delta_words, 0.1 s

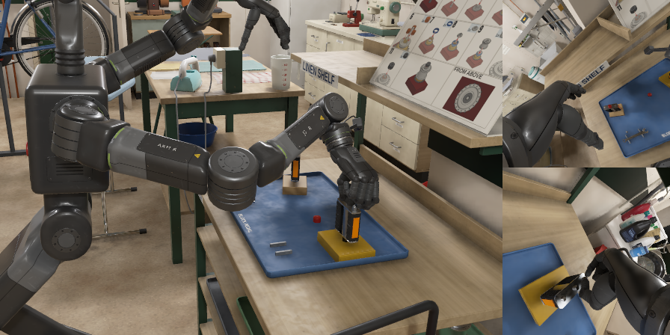R 231 515 1089, -13 98 -12, 70 1 -71, 0, tips 17 37 108, 18 57 108, 6 44 75, -10 40 66, -21 39 60. L 35 214 1439, 0 100 0, -96 0 -27, 96, tips 15 12 123, 21 -106 124, 4 -106 125, -13 -107 122, -28 -104 102. Base. Camera 638, 0 36 93, 100 -1 0

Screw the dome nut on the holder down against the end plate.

R left 2 down 4 near 2 tipnear 1 cw 1t502504498i499499502m500500500r500500500l501500500 L left 1 near 1 B500500500
